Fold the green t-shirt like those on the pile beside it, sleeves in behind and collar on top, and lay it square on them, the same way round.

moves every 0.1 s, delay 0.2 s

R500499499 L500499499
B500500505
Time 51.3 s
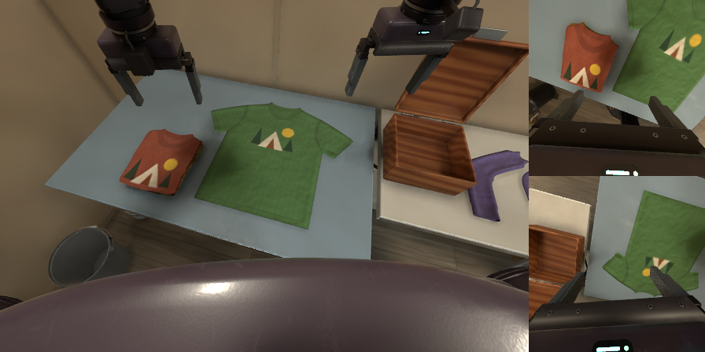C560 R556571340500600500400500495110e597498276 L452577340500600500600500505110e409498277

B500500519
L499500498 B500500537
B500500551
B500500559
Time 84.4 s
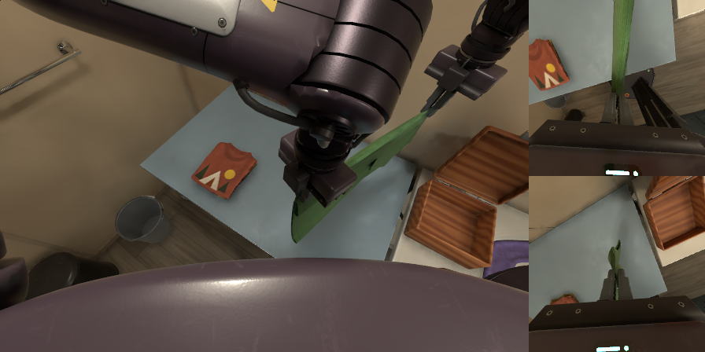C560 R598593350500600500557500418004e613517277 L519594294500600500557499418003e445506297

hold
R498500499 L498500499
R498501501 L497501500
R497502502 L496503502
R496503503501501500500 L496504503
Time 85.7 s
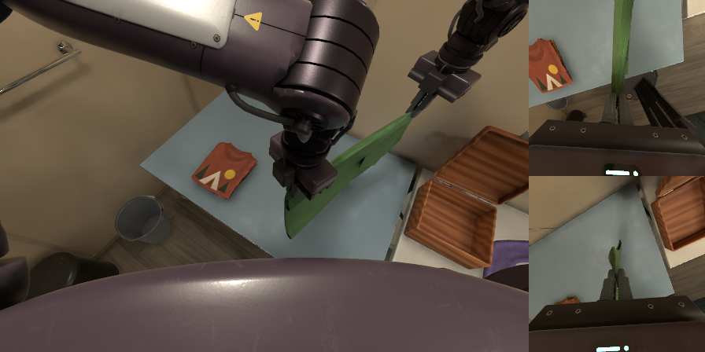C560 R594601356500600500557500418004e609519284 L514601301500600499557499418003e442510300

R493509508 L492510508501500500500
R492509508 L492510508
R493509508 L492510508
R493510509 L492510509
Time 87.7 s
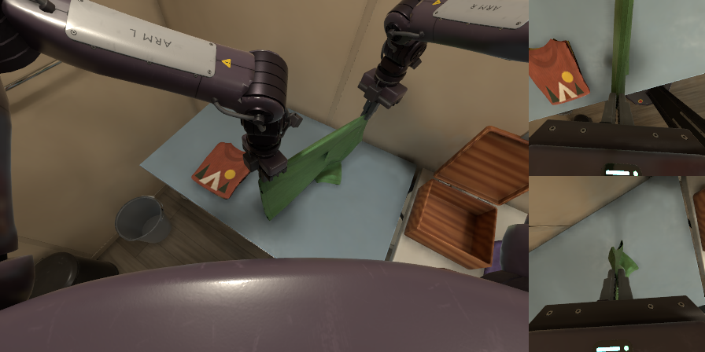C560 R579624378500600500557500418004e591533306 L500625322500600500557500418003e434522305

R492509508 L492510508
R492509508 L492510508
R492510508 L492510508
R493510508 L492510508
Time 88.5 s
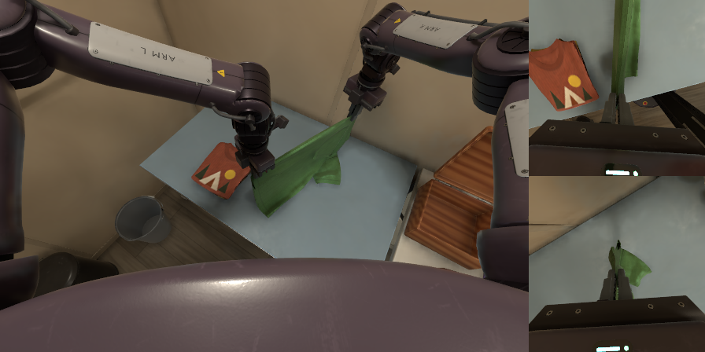C560 R574634387500600500557500418004e579543313 L494635331500600500557500418003e433527306

R494507505 L493508506
R494506503 L494507505
R496505502 L496505504
R497503501 L497504502
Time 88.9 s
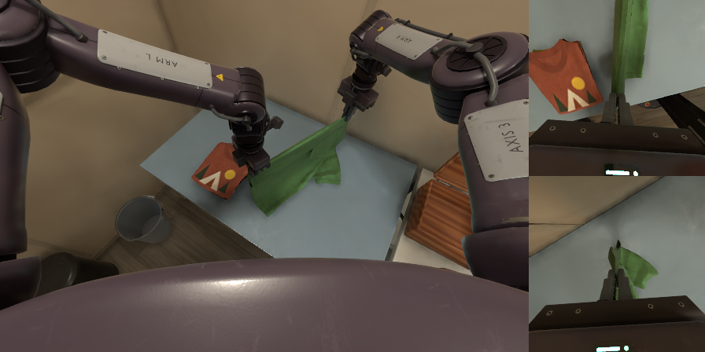C560 R571638390500600500557500418004e571549315 L491638334500600500557500418003e433529307

R497502499 L497503501
R497501498 L497502501
hold
hold
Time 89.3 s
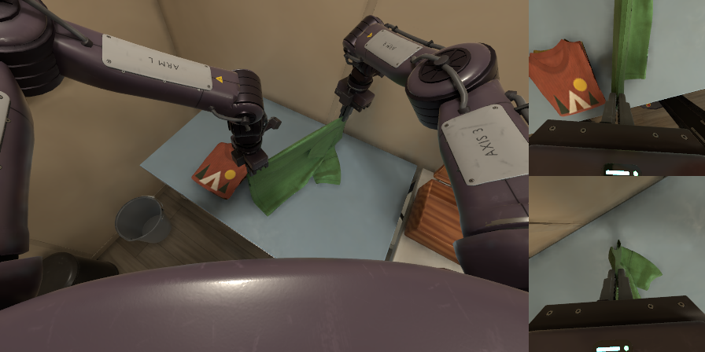C560 R570640392500600500557500418004e566552316 L490640335500600500557500418003e433530307

hold
R500499496
hold
hold
hold
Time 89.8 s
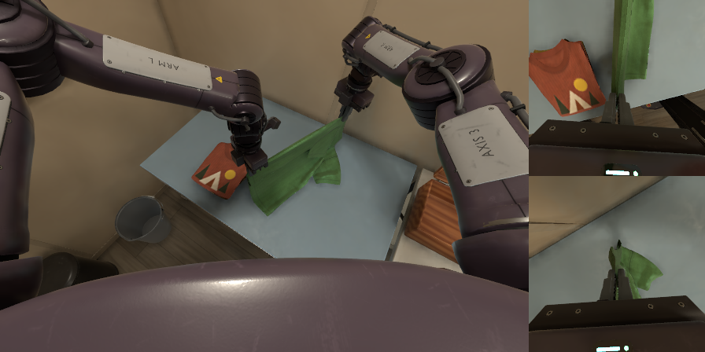C560 R570640392500600500557500418004e566552316 L490640336500600500557500418003e433530307

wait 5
R500500495 L500500498500500501500
R501501493 L501501497
R502503492501500500500 L501503495
R503504491 L502504494501500500500
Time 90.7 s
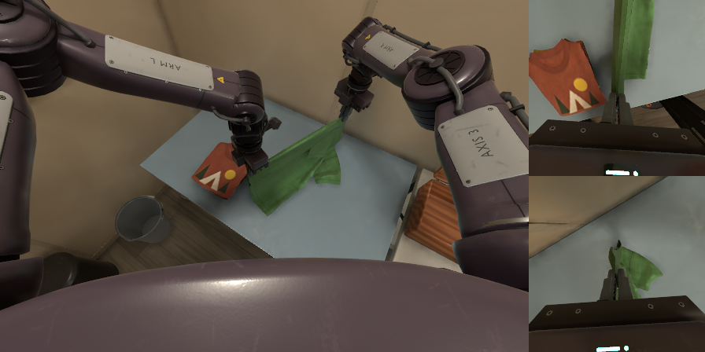C560 R571641391500600500557500418004e567552316 L491641335499600500557500418003e434530308

R503505490502500501500 L503505492
R503505490502500502500 L504506492501500501500
R504507489502500502500 L505508491502499501500
R505509488502500501500 L505509490
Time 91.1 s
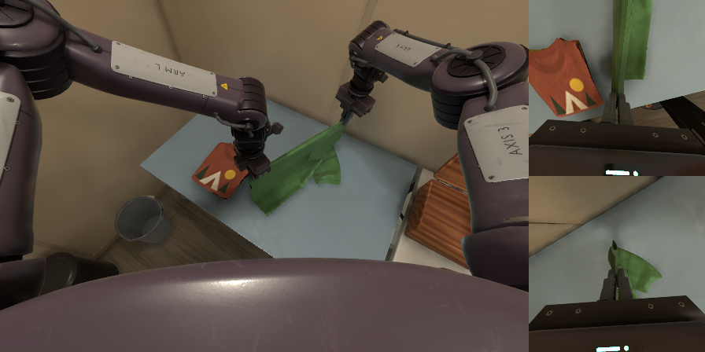C560 R572643389498600503557503418004e577550314 L492643333499600501557502418003e435532308

R505509488503499501500 L505509489501500501500
R504508489503499502500 L506509489501500501500
R505508489503500502500 L506510489502500501500
R505509489502500502500 L506510489502500501500
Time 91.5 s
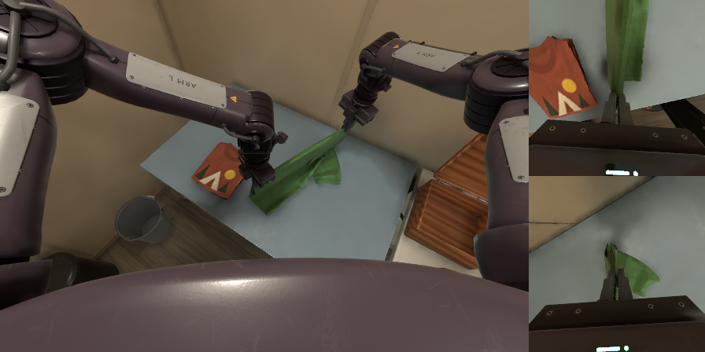C560 R574648385496600506558508419004e587550310 L495648329497600503558504419003e438535309

R505510489502500502500 L505509489501499501500e514504501
R504509490503500502500 L505509490501499501500e513505501
R505509490503499502500 L506509490502500501500
R505509490503499502500 L506510489502500501500
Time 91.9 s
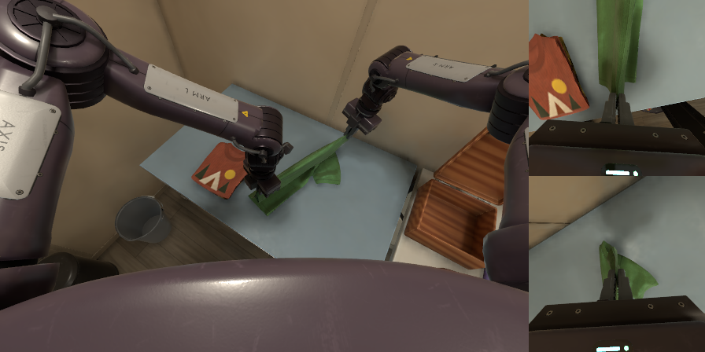C560 R577652381493599510558512419004e595551306 L498652324495600505559507419003e443537310

R505509489503500502500 L505510489502500501500
R505509490503500502500 L505510490502500501500
R504509491503500502500 L506510489502500501500
R504509491503499502500 L506509489502499501500
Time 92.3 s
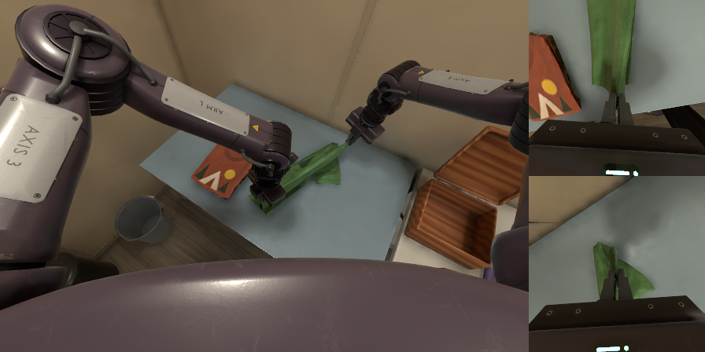C560 R579657377490598514558517420004e602553301 L501657320494599508559510420003e447541311

R505509490503499502500 L505509489502499501500
R505509490504500502500 L505510490502500501500e511513500
R505509491504500502500 L506510490501500502500e506521501
R505509491503499503500 L506510489501499502500e503523500
